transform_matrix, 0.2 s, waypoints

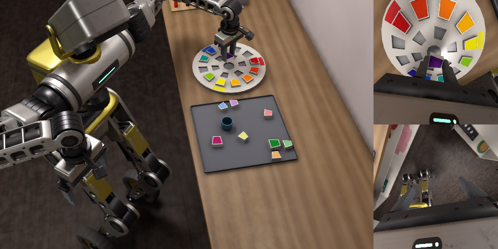R 279 -291 292, 0 0 -100, 0 -100 0, 110. L 257 504 73, 0 -1 -100, -29 -96 0, 33. Base. Camera 779 -609 1172, -34 52 -78, 85 52 -3
right matrix: 1.000 -0.002 0.000 0.279 -0.002 -1.000 0.001 -0.291 0.000 -0.001 -1.000 0.292; gripper: 0.110
left matrix: 0.956 -0.292 0.002 0.257 -0.292 -0.956 -0.005 0.504 0.004 0.004 -1.000 0.073; gripper: 0.033
base: 0.000 0.000 0.000

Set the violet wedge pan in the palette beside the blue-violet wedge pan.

right matrix: 1.000 -0.002 0.001 0.278 -0.002 -1.000 0.000 -0.292 0.001 0.000 -1.000 0.292
left matrix: 0.999 -0.043 0.004 0.251 -0.043 -0.999 0.005 0.559 0.004 -0.005 -1.000 0.070; gripper: 0.029
base: 0.000 0.000 0.001
